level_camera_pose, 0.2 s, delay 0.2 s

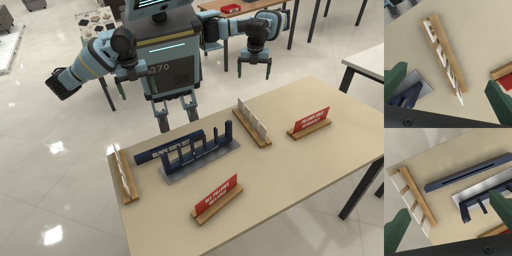R -268 482 767, 0 100 0, 96 0 27, 110. L 213 550 921, 0 100 1, 95 1 -31, 110. Base. Camera 811, -8 67 74, 99 12 0
R433620442500600500596500527110 L553637480500600501595501469110 B500500500

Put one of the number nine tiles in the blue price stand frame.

L564651485500600501589501454110
